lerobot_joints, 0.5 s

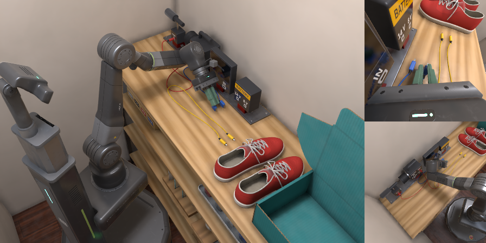R joints 10 28 88 -47 81 95, 465 -277 34, -27 -69 -68, -96 10 28, 10. Torso joints 249. Camera -485 -848 1110, 54 42 -73, 59 -81 -3
{"j1.pos": 9.5, "j2.pos": 27.5, "j3.pos": 88.2, "j4.pos": -47.0, "j5.pos": 80.8, "j6.pos": 94.5, "grip.pos": 9, "t1.pos": 249.3}

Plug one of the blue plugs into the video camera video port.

{"j1.pos": 9.3, "j2.pos": 21.7, "j3.pos": 96.5, "j4.pos": -48.2, "j5.pos": 72.3, "j6.pos": 103.7, "grip.pos": 9, "t1.pos": 249.0}
